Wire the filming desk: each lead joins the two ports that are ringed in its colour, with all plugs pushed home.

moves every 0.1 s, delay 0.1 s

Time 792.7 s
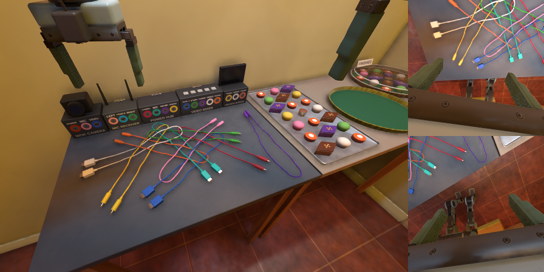C544 R559523305501600500600499507110e614486255 L451538326500600499600501507110e399499272 E496544

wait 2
R502500500
R504499500501501500500
R507498500501502500500
R510498499502503499500e504498492
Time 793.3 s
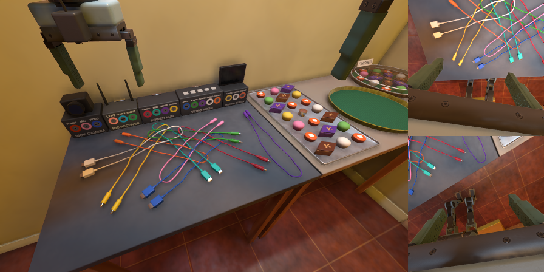C544 R561522305501600501600499505110e615487254 L451538326500600499600501507110e399499272 E496544

R514498499502504499500e505498489
R516497499502504499500e506499487
R519497498502505499500e507500486
R521496498503506499500e509501484
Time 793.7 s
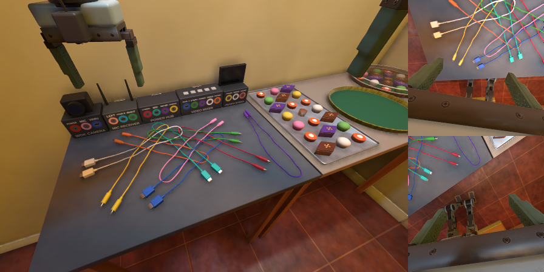C544 R567521305502600504600498499110e618486249 L451538326500600499600500507110e399499272 E496544

R523496497504506499500e510502482
R526497496504507499500e511503481
R528498494503507500500e512504479
R529499494503508500500e513505479
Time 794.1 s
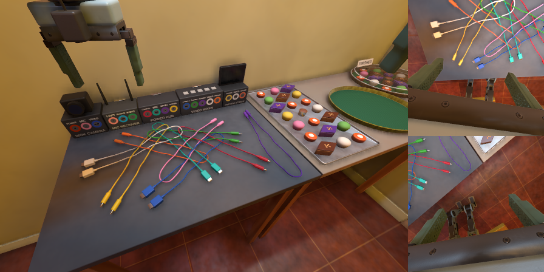C544 R580520303503600509599498487110e623488241 L451538326500600499600500507110e399499272 E496544

R529499493503508500500e513507478
R530500492503508501500e513509477
R530503491503507501500e514512477
R530505490503507502500e514514477
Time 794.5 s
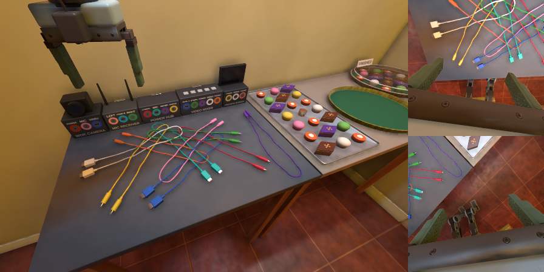C544 R591520300503599513597500477110e629492231 L451538326500600499600500507110e399499272 E496544

R530507490503507502500e514516478
R528509490503507503500e514518479
R526510490503507503500e514520481
R523513491502506503500e513522484
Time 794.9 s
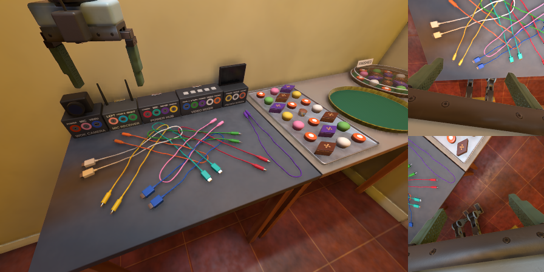C544 R603524295500598518594506467110e635500222 L451538326500600499600500507110e399499272 E496544

R521516492502504503500e512524486
R518517494502503504500e511525488
R514518495501503504500e511526491
R510519497501502504500e510526495
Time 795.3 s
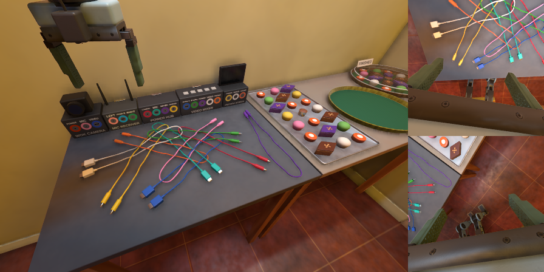C544 R611531292495598520592512462110e640511217 L451538326500600499600500507110e399499272 E496544

R506520499501500504500e509526497
R503520501501499504500e508526500
R499519503501498504500e507526504
R496519505501497503500e506525506
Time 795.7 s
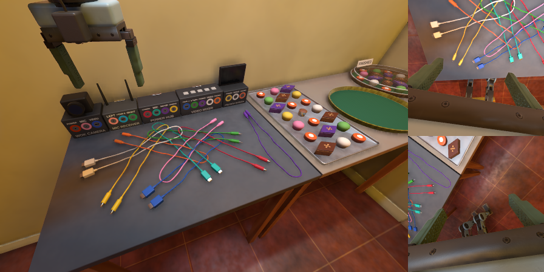C544 R613540293489597522591519464110e644523217 L451538326500600499600500507110e398499272 E496544

R492518506501496502500e505525510
R489516508502496501500e503521514
R487514509502495501500e502519516
R485512510502494501500e501516518
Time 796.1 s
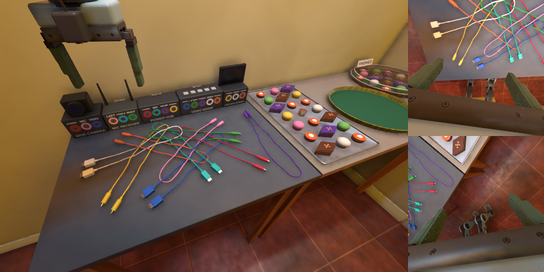C544 R608547296485596524593522470110e645532222 L451538326500600499600500507110e399499272 E496544

R483510510502493500500e501513519
R482508510502493499500
R481506510502493498500
R481504510502493497500
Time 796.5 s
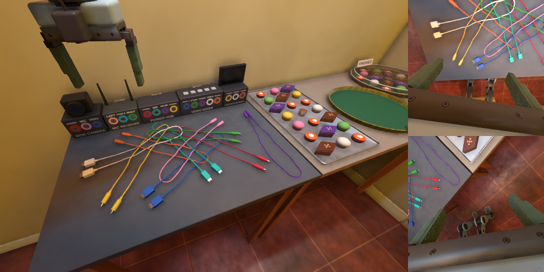C544 R599551301484596525596521482110e645537230 L451538326499600499600501507110e399499272 E496544

R482502510502494497500e497504520 Le500501500
R482501509503494496500e496500517
R481500508503493496500e496498518
R482500507503493496500e496496517 Le500500500
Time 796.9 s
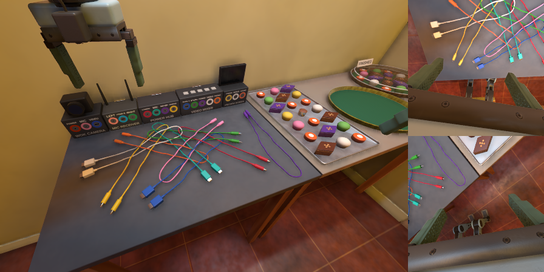C544 R593551304486595527598517491110e643538239 L451538326499600499600501507110e398499272 E496544

R485499506503495495500e495496514
R486497505503495495500e495495514
R487497505502495496500e496493513 Le501498500
R488498505502496496500e495493511
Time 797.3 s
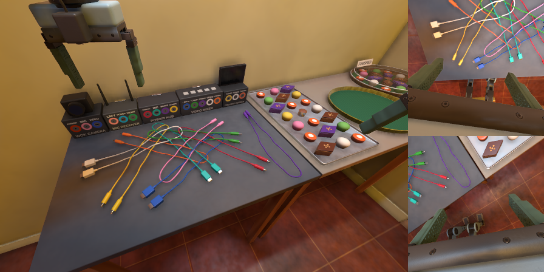C544 R586551307491595530599510499110e641536245 L451538326499600499600501507110e399499272 E496544

R490498504502496496500e496493509
R491497503502496496500e497494508
R493497502502497496500e496494508
R494498502502498497500e496495507
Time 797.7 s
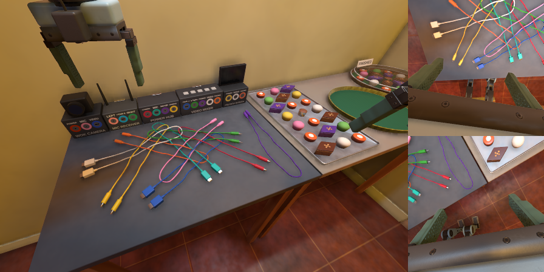C544 R582549308495595532600504505110e640533249 L451538326500600499600501507110e399499272 E496544

R495498502502498497500e497495505
R496498501e498495503
R497499500501499499500
hold
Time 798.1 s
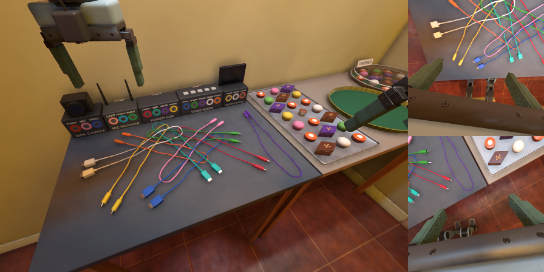C544 R581549309497594534600501507110e639531250 L451538326500600499600501507110e399499272 E496544

hold
R500500501
hold
R500500500500500499500
L500500500500500500460
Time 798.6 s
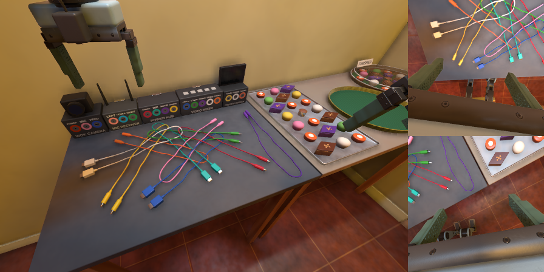C544 R581549309497594534600500507110e639531251 L451538326500600499600501507110e399499272 E496544

R500500500500500500500 L496502497500500500460
L491506494500500500460
L482511489502500500460
L474516483505500500460
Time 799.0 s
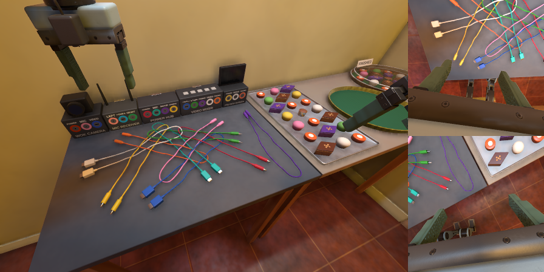C544 R581549309498594534600500507110e639531251 L448540324499600500600501507069e393501269 E496544

L466521478508500500464
L462524476510500501500
L460525475511499501500
L459525475511500500500e456531460
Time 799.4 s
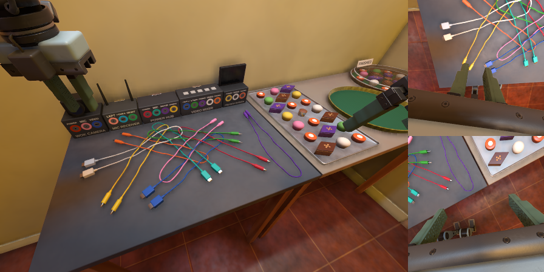C544 R581549309497594534600500507110e639531251 L434549314499599512600501507026e374509255 E496544

L458525474511500501500
L459525474511500501500
L462523476509500501500
L466521478507500500500
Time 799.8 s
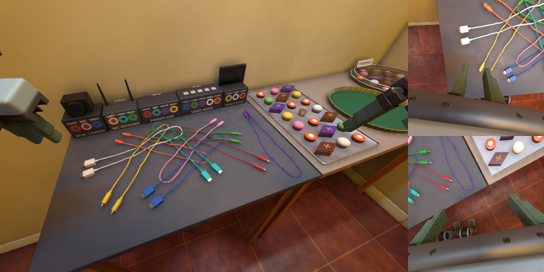C544 R581549309497594534600500507110e639531251 L416560303498596529600500507026e359524235 E496544

L474517483504499500500
L482511488502499501500
L491506494500500501500
L497502498
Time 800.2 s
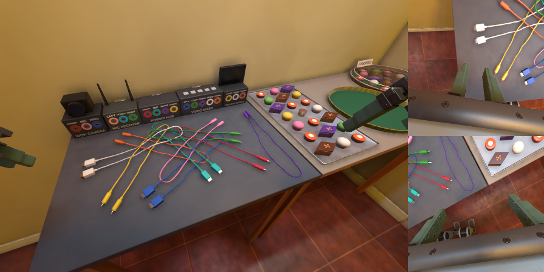C544 R581549309497594534600500507110e639531251 L406566297497594535600500507026e355531224 E496544

hold
hold
L500500500
B503497504
B511492512
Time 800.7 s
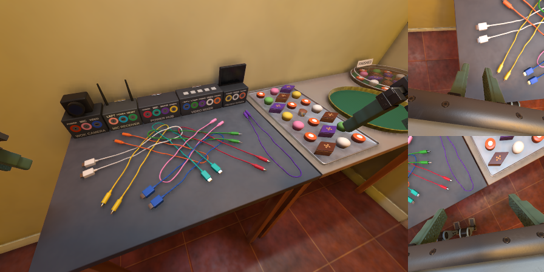C544 R581549309498594534600500507110e639531251 L406566296497594534600500507026e355531224 E496544

B520484523
B529478533
B536473540
B540470545
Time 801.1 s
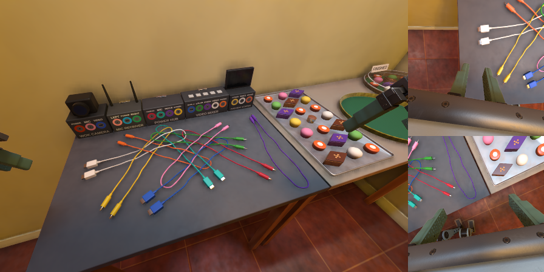C544 R581549309498594534600500507110e639531255 L406566296497594534600500507026e356531224 E496544

B541469546
B539470545
B535473540
B529478533
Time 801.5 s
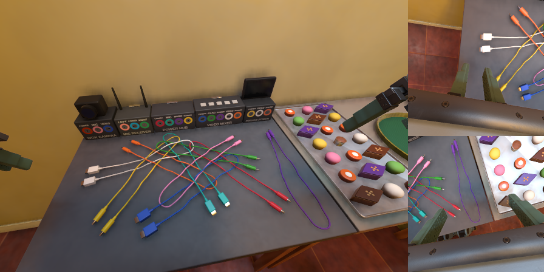C544 R580549309497594534600500507110e639531254 L406566296497594534600500507026e355531223 E496544

B521484524
B511491513
hold
hold
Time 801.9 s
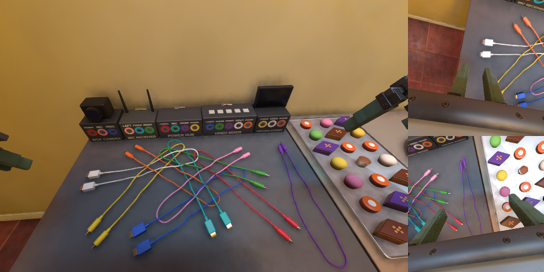C544 R580549309497594534600500507110e638531250 L406566296497594534600500507026e354531223 E496544

hold
hold
hold
hold
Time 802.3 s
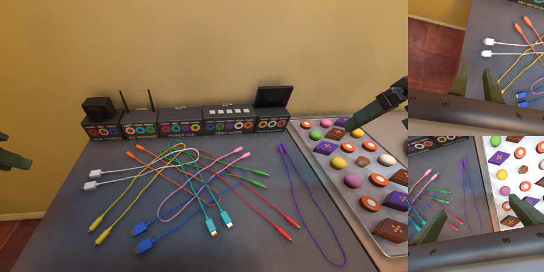C544 R581549309498594534600500507110e639531251 L406566296497594534600500507026e355531223 E496544

hold
E501502
E505515
E511535
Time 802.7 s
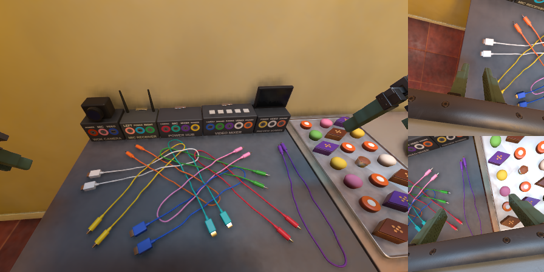C544 R581549309498594534600500507110e639531250 L406566297497594534600500507026e355531224 E497544

E515548
E513541
hold
hold
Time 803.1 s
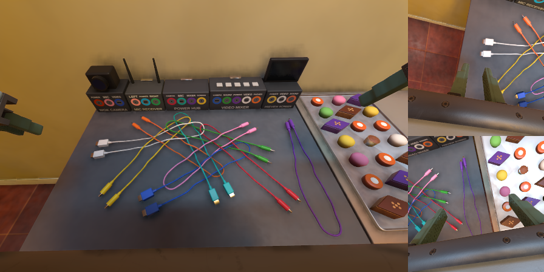C554 R585545307499594534600500502110e640527246 L410563304499594534600500502026e355528234 E500554

hold
hold
hold
hold
L507503502500500500487
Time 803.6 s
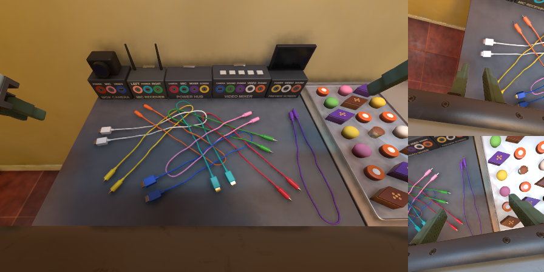C555 R585545307500594534600500501110e640527245 L411562305499594534600500501025e355527236 E500555

L516506504500501500500
L528510508499505500500
L539514511498510500500
L548518513497516500500
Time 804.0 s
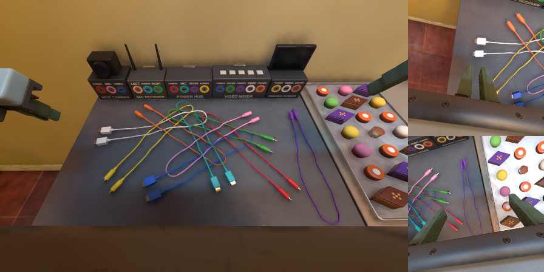C555 R585545307500594534600500501110e640527245 L421566308502595533600500494013e358524245 E500555

L553520513496522501500e524486545
L555520513495525501500
L554519513495525501500
L553519509495525502500
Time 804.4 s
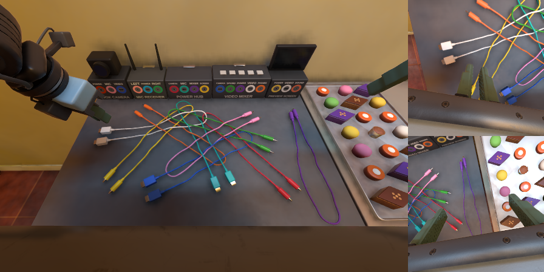C555 R585545307500594534600500501110e640527245 L444575314510597523592500460013e370520266 E500555

L551518501496524502500e535499539
L546514485497524502500e531496529
L540510469497524503500
L536506457497524503500
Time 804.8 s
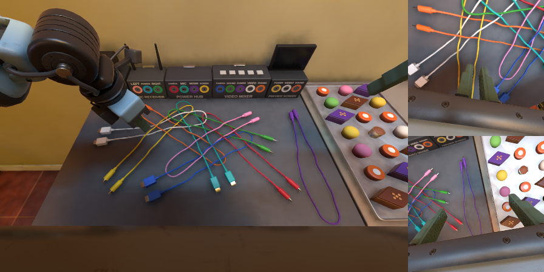C555 R585545307500594534600500501110e640527245 L464581308513598514572500430013e383518279 E500555

L533506453497523503500
L529511458498518503500
L524516467498512502500e525500516
L516518480498506501500
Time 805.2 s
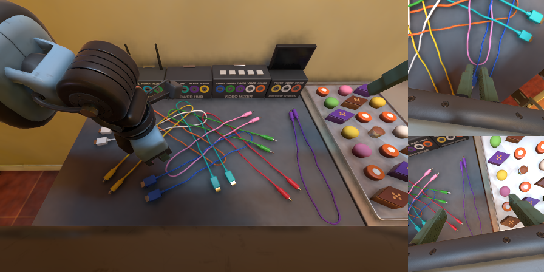C555 R585545307500594534600500501110e640527245 L477586291512599507550500414013e394518287 E500555

L508516492499502500500
L503510498
hold
hold
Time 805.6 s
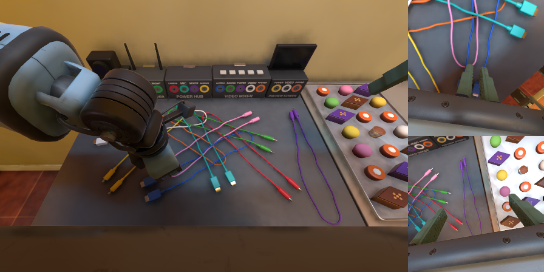C555 R585544307500594534600500501110e640527245 L479590288512599506549499413013e397520289 E500555

hold
L501508502
L502517503500501500500
L503525502
L503528502
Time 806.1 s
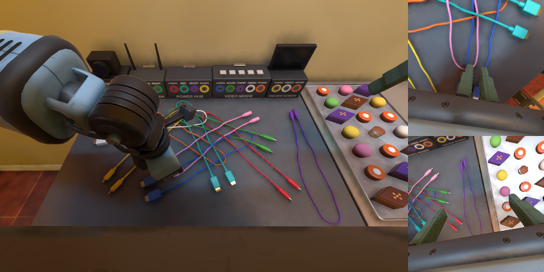C555 R585544307500594534600500501110e640527245 L480595289512599506548499412013e398524291 E500555

L503524502
L502516501
L501508500
L500503500
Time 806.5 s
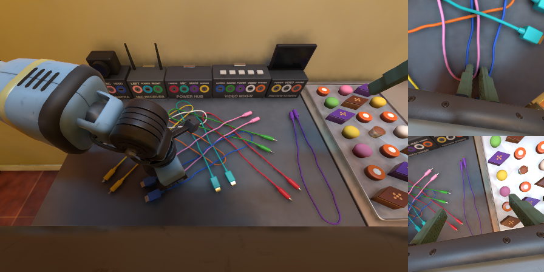C555 R585544307500594534600500501110e640527245 L481603290512599506548499412013e400528292 E500555

L500503500500500500487
hold
hold
hold
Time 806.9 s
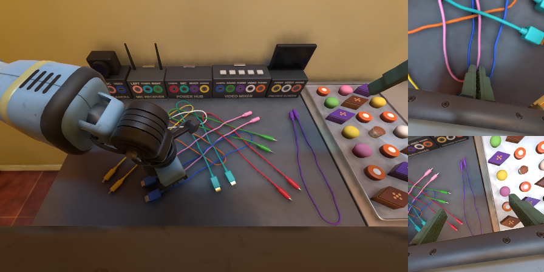C555 R585544307500594534600500501110e640527245 L480603290511599507548500412004e400528292 E500555

hold
hold
L495498496498498500500
L489492492496495502500e493491495
Re500499499 L478490488495490504500e488487491
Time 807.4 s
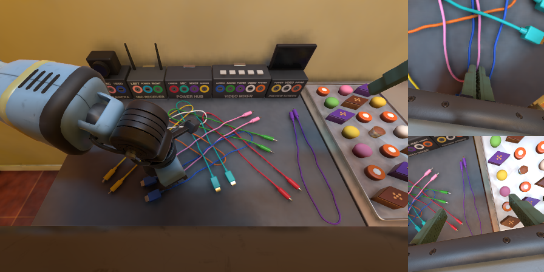C555 R585545307500594534600500501110e640526245 L479603289511599505550499413004e398527291 E500555

L471490485494488506500e485488490
L474495486495489506500e484496491
L481495491497492504500
L481496492496492504500
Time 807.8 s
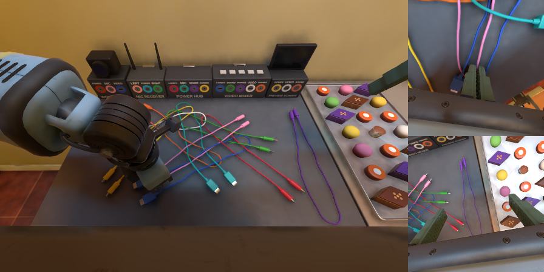C555 R585544307500594534600500501110e640527245 L469599284503600500563498422004e392524287 E500555

L476493491495490505500
L474482492496488505500
L476473494498488504500
L482466498500489502500e481479480
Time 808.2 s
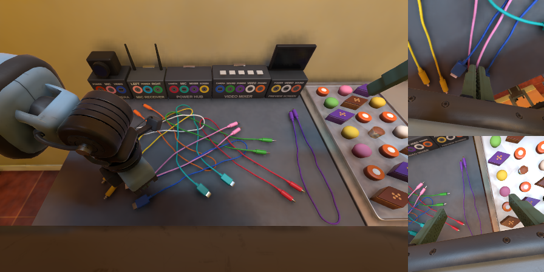C555 R585545307500594534600500501110e640527245 L459594280497600494574498433004e384521281 E500555

L488462502501491500500
L492460505501492499500
L493460506502492499500
L493461506503492499500e490482483
